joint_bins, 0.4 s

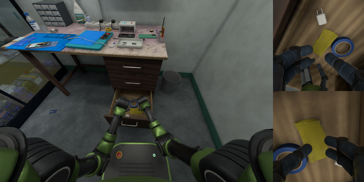R joints -22 13 78 -19 -60 -141, 566 -40 121, -7 7 -100, -98 18 8, 20, tips 0 -19 145, 12 18 146, -12 18 146. L joints -20 -1 115 -23 -77 -134, 503 93 247, 9 -15 -98, 91 42 3, 20, tips 0 19 146, 12 -18 146, -12 -18 146. Torso joints 107. Base. Head 1 52. Camera 108 1 995, 62 1 -79, 1 -100 0

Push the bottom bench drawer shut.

135 123 166 145 91 108 42 128 128 128 128 128 128 128 128 128 121 90 168 98 113 187 41 128 128 128 128 128 128 128 128 128 128 128 128 128 128 128
